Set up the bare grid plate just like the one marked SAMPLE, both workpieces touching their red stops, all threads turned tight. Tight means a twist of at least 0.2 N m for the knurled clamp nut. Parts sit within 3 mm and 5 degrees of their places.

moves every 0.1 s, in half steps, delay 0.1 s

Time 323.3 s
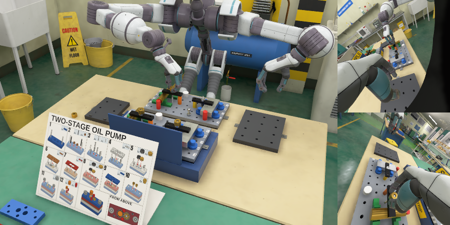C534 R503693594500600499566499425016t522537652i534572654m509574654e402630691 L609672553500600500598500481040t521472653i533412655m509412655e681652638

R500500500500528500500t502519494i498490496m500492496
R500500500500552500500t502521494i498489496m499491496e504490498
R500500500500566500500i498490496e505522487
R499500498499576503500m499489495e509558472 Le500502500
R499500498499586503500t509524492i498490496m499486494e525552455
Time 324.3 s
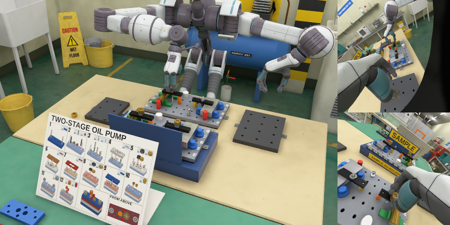C534 R504693594500600499460499408013t514539652i534566652m510578655e413636676 L610672553500600500598500481040t521472653i533412655m509412655e681652638

R493498503502504504500t509530489i498492498m497476489
hold
hold
R493500503503500501500t506520494i499495498m497484493
R493500503502498499500t501505499i499499500m499496499
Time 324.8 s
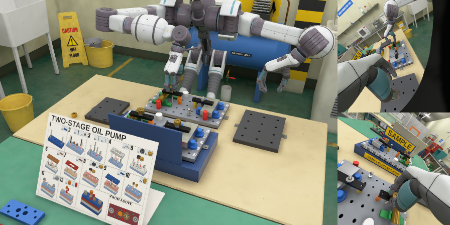C534 R504693594499600499452498412012t520539652i533565653m511578655e416635674 L610672552500600500598500481040t521472653i533412655m509412655e680652638

R491500504502496499500t500499500i500501500m500501500
R491500504501496502500i500501500
R493500503501496502500t500500499i500501499m500501499
R495498503502496499500t500500499i499501499
R495484503t499497499i499503499m500504499
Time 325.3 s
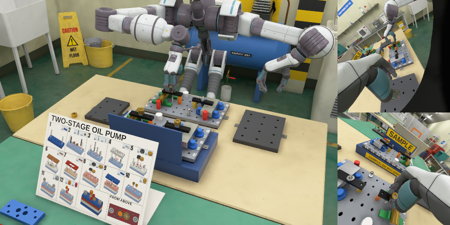C534 R504693594499600499455498411017t520537652i534568653m510580655e415635674 L609672553500600500598500481040t521472653i533412655m509412655e680652638

R492468502t500493500i499511500m500506500
R479456499500498500500t501489501i499517500m499508500e489474514
R463456495500496500500t501492501i500517501e481476526
R435470488t501497501i500509501e462488542
R410486482502496499500t501501501i500502501e450502554
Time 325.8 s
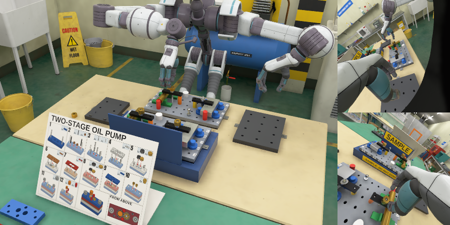C534 R498684593499600499457499410041t521526653i533588654m509588655e412631678 L609672553500600500598500481040t521472653i533412655m509412655e680652638

R395494478500494500500t501502500m500500499e445510561
R391500478500492500500e447514562
R391498478500494500500
R391500480500494500500
R392500477500492500500e460516556
